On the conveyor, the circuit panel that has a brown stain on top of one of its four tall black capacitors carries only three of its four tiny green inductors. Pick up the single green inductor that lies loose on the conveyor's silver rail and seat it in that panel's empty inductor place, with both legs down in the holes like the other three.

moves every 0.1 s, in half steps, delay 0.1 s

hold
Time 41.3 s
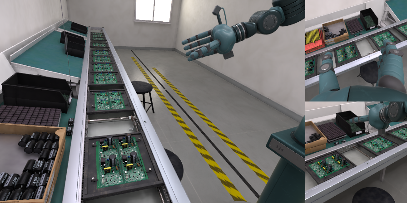C527 R538532414412547500505510599126t500424645i535574647m512574647r488574647l465574647

Ri500503499l500503499
Ri500511495l500511495
Ri500517491l500517491
Ri500520489l500520489
hold
Ri500513491l500513491
Ri500507494l500507494
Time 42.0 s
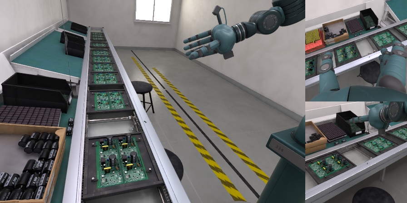C527 R538532414412547500505510599126t500424645i535594636m512574647r488574647l465594636

hold
Ri500504496l500504496
R497508503501500498500t500504500m500496500r500496500
R494520506501498496500t500507500m500493500r500493500
R487544515503496490500t500510500m500490500r500490500
R480568523506494487500t500511500m500490500r500490500
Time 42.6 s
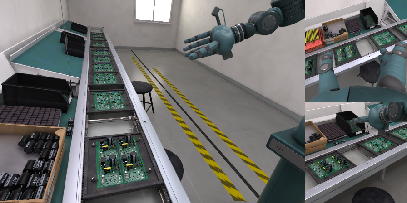C527 R537533414412548500505509599124t500427645i535599633m512570647r488570647l465599633

R471590531508490482500t500510499m500489499r500489499
R466606535507488479500t500508499m500489499r500489499
R464616541507488477500t500507500m500489500r500489500
R464622541507486477500t500506500m500490500r500490500
R462620538508486475500t500507500m500489499r500489499
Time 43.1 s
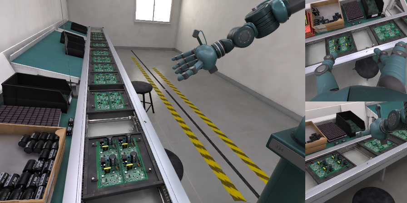C527 R530556422421561496497503600096t500439645i535599633m512554646r488554646l465599633

R462622540508486475500t500508499m500488493r500488493
R462620540507484477500t500509499m500488489r500488489
R464620541505484478500t500510500m500489486r500489486
R464620541505484478500t500510497m500490490r500490490
R462616538505484478500t500511493m500490494r500490494
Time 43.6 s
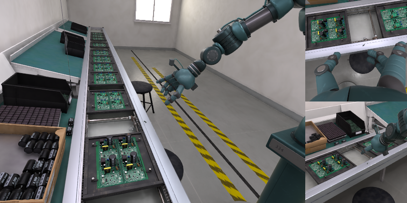C527 R521587432436577490484499599069t500448645i535599633m512535637r488535637l465599633

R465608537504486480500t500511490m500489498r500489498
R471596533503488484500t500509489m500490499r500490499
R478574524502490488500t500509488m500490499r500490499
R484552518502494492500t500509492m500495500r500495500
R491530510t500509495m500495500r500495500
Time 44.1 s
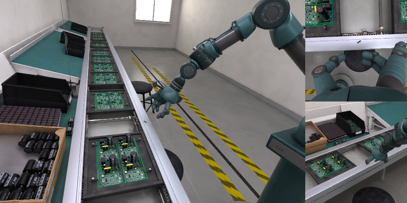C527 R513613441451586486472500596038t500464633i535599633m512521631r488521631l465599633

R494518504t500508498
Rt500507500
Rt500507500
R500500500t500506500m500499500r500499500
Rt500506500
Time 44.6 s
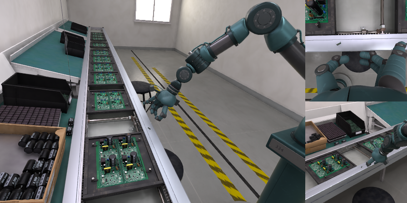C527 R512618442452587486471500596024t500474628i535599633m512516631r488516631l465599633

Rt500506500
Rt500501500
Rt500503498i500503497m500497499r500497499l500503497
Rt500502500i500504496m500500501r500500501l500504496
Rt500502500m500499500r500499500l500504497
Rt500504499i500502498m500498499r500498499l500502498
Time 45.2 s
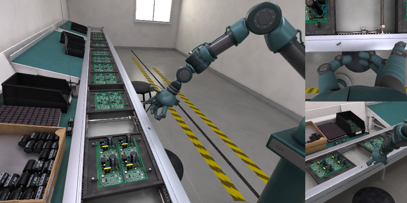C527 R512618442452587486471500596016t500480628i535598633m512515631r488515631l465599633

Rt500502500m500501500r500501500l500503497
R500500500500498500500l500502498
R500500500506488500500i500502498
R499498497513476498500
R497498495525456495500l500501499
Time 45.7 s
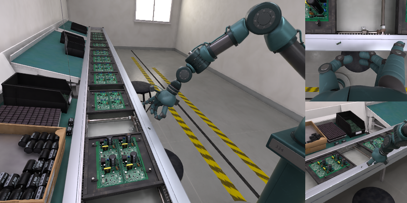C527 R512618442453587486466497594015t500482628i535596635m512515631r488515631l465602630

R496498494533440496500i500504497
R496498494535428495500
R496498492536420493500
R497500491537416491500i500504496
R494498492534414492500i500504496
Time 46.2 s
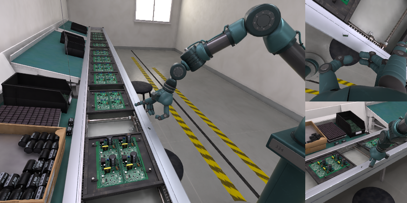C527 R511617440467594488416477550015t500482628i535599632m512515631r488515631l465602629

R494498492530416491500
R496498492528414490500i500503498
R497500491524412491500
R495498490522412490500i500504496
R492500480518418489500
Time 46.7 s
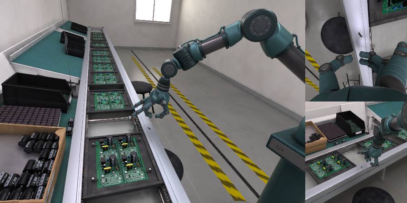C527 R511617439481598491404480481015t500482628i535600631m512515631r488515631l465602629

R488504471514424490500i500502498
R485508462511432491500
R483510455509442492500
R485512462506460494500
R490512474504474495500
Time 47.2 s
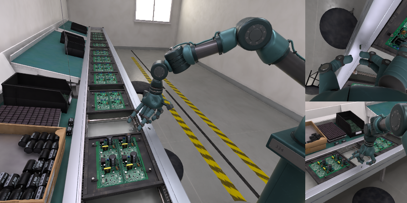C527 R507619429494600494433492427015t500482628i535603629m512515631r488515631l465602629

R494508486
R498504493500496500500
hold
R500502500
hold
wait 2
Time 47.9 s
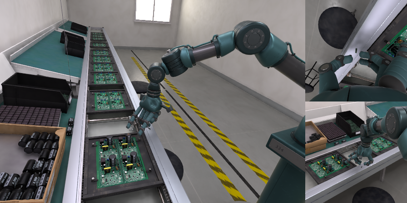C527 R506620427495600495437493423015t500482628i535603629m512515631r488515631l465602629

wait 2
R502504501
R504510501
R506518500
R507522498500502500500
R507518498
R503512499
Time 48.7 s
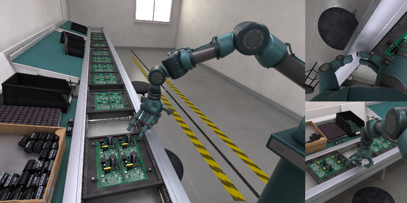C527 R508624427495600495436493423015t500482628i535603629m512515631r488515631l465602629

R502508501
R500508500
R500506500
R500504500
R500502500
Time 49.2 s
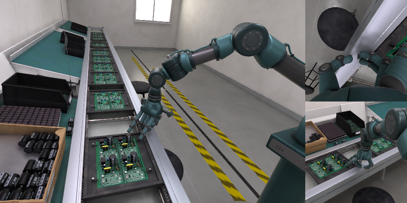C527 R508626427495600495436493423015t500482628i535603629m512515631r488515631l465602629

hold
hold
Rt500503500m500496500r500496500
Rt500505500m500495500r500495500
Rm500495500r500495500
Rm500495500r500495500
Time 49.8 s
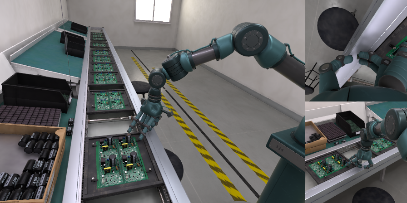C527 R508626427495600495436493423011t500484628i535603629m512513630r488513631l465602629

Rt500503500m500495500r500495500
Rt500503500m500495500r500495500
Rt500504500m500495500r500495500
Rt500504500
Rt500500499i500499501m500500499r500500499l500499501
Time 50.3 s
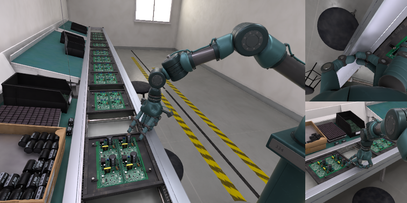C527 R508626427495600495436493423000t500488628i535603629m512506630r488506630l465602629

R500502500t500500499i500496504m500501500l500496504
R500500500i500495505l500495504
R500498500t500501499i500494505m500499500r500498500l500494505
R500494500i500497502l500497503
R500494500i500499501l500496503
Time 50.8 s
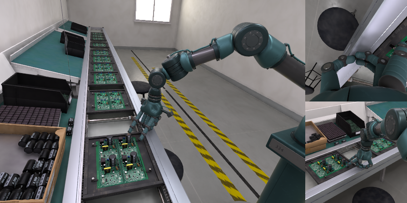C527 R508626427495600495436493423000t500488628i535598633m512506630r488506630l465598633

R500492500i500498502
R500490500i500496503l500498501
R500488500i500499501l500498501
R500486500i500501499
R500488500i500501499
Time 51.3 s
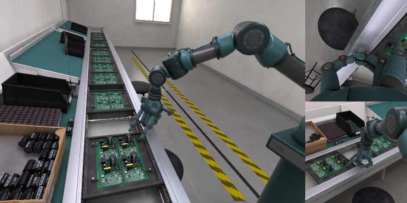C527 R508623427495600495436493423000t500488628i535595636m512505630r488505630l465593636

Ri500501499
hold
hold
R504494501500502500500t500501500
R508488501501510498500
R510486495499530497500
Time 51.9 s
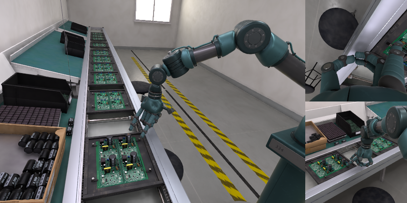C527 R508621427495600495435493424000t500488628i535594636m512505630r488505630l465593637

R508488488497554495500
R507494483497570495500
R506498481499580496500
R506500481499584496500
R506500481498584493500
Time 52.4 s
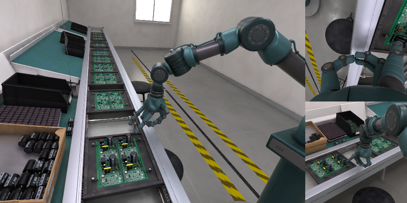C527 R510619424496600496405495468000t500488628i535594636m512505630r488505630l465593637

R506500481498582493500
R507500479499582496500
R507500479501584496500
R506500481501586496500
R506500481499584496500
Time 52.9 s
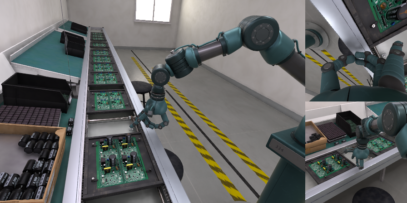C527 R512619419498600497406499533000t500488628i535594636m512505630r488505630l465593637

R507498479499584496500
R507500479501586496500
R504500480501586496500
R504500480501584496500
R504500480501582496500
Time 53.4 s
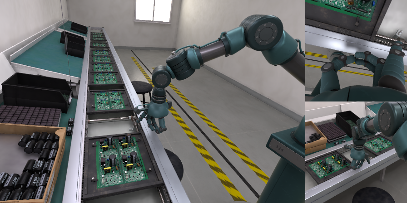C527 R513619414500600498453501588000t500488628i535594636m512505630r488505630l465593637

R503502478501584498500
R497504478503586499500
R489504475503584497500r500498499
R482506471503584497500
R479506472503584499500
